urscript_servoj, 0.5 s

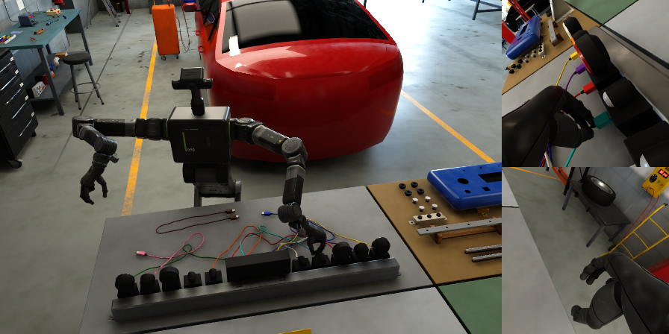R joints 129 74 -115 122 -113 85 -91, 439 -367 220, 10 9 -99, 76 -65 2, 44, tips 15 17 124, 23 76 125, 7 76 126, -10 41 66, -21 39 60. L joints 98 48 -121 60 -109 82 -56, 548 542 51, 12 3 -99, 24 -97 0, 0, tips 11 -36 125, 23 -52 126, 6 -50 126, -10 -40 66, -21 -39 60. Torso joints 304. Base. Camera 1664 398 1191, -83 -8 -55, -7 100 -3
servoj([2.2542, 1.2897, -2.0100, 2.1268, -1.9798, 1.4835, -1.5816]) # right
rq_move(138) # right
set_thumb([0.015, 0.017, 0.124]) # right
set_index([0.023, 0.076, 0.125]) # right
set_middle([0.007, 0.076, 0.126]) # right
set_ring([-0.010, 0.041, 0.066]) # right
set_little([-0.021, 0.039, 0.060]) # right
servoj([1.7165, 0.8353, -2.1098, 1.0536, -1.9060, 1.4257, -0.9833]) # left
rq_move(255) # left
set_thumb([0.011, -0.036, 0.125]) # left
set_index([0.023, -0.052, 0.126]) # left
set_middle([0.006, -0.050, 0.126]) # left
set_ring([-0.010, -0.040, 0.066]) # left
set_little([-0.021, -0.039, 0.060]) # left
set_torso([0.304])
set_base([0.000, 0.000, 0.0000])

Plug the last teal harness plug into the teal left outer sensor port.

servoj([2.2530, 1.2883, -2.0105, 2.1244, -1.9798, 1.4819, -1.5821]) # right
rq_move(137) # right
set_index([0.024, 0.077, 0.126]) # right
set_middle([0.007, 0.076, 0.125]) # right
set_little([-0.021, 0.040, 0.060]) # right
servoj([1.7177, 0.8348, -2.1061, 1.0567, -1.9134, 1.4157, -0.9755]) # left
set_thumb([0.020, -0.079, 0.102]) # left
set_index([0.018, -0.031, 0.116]) # left
set_middle([0.004, -0.029, 0.113]) # left
set_ring([-0.010, -0.040, 0.060]) # left
set_little([-0.020, -0.040, 0.054]) # left
set_base([0.000, 0.000, -0.0006])
